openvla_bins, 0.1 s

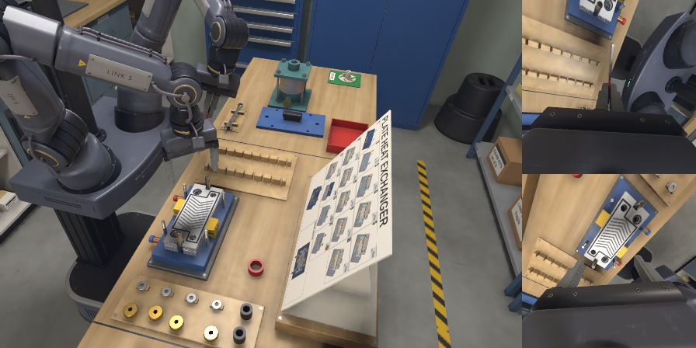R -157 -5 843, -4 74 68, -89 29 -36, 92. L -142 -167 978, -31 71 63, -95 -21 -24, 3. Base. Camera 756, 4 -74 -67

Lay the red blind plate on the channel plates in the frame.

128 123 127 129 111 112 214 129 131 126 125 104 128 0 128 128 128
